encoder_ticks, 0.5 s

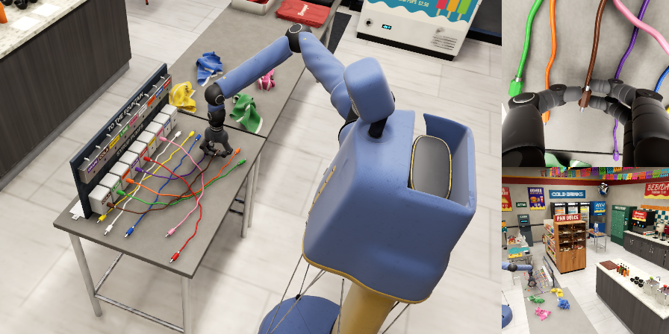R joints 93 55 -118 106 -68 -9 139, 680 -421 22, 1 -7 -100, 100 1 1, 8, tips 0 -16 157, 15 15 159, -15 15 160. Torso joints 761. Base. Camera 150 1082 1547, 16 -69 -71, -95 -30 8
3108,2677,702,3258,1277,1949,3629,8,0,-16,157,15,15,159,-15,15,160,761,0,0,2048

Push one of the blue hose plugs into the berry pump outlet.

3085,2689,707,3286,1279,1924,3702,0,0,-1,148,15,3,153,-15,1,152,761,0,0,2048
